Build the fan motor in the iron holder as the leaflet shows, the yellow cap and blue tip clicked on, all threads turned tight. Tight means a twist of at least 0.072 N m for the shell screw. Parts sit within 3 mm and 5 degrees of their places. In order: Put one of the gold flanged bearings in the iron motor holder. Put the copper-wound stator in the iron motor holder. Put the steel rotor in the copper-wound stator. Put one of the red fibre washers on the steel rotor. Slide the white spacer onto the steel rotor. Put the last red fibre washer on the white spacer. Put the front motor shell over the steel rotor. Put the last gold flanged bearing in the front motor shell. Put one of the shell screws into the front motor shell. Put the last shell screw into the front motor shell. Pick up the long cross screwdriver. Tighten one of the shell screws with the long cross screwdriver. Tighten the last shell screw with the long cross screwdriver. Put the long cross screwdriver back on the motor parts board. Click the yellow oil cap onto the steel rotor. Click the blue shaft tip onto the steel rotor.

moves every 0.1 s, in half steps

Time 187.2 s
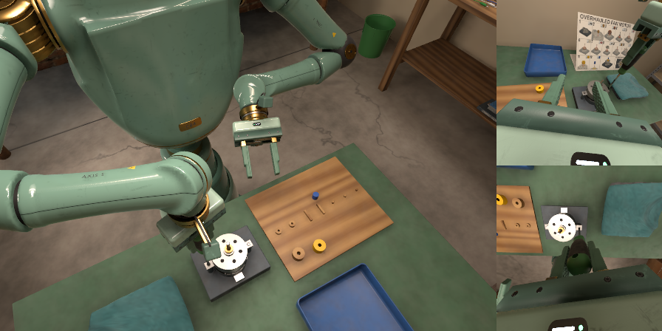C555 R475648310501600498421500439032e403585302 L509645347514533406401500485052e562626437

R498506499500618500500
R498508499500618500500
R498508499500618500500e501542510
R498508499500620500500
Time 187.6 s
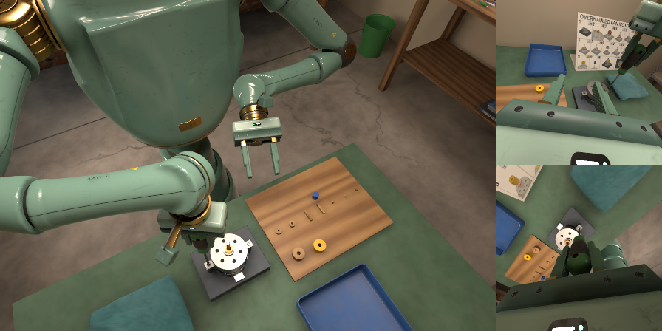C555 R475648309499600498402499519032e404591303 L509645347514532406401500485052e562626437

R498508499501620498500
R500508500499618497500e500522504
R500508500498610499500e502504501
R500508500500572500500
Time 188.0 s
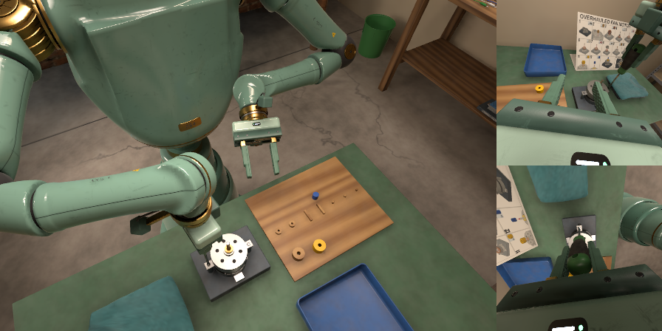C555 R475648310498600499441500581032e404595304 L509645347514533406401500485052e562626437

hold
hold
hold
hold
R500494500500494500500
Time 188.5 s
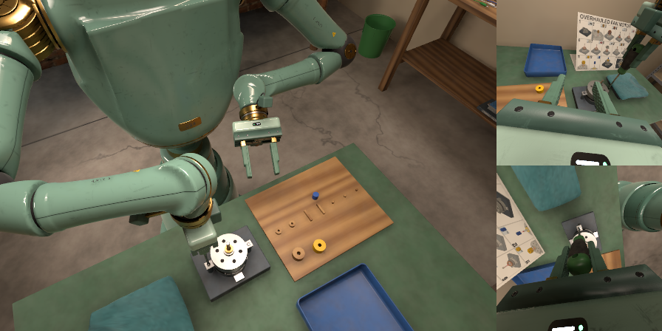C555 R475648310498600499459500591032e405595304 L509645347514532406401500485052e562626437

R500484500499478502500
R502482501499440502500
R501490503500404500500
R500496500500386500500
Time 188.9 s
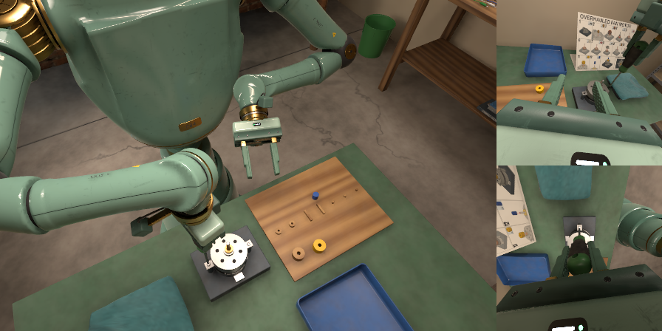C555 R476646310497600498434499575032e405590303 L509645346514533406401500485052e562626437

R498498499500382500500
R500498500500380500500
R500496500500380500500
R500496500500380500500
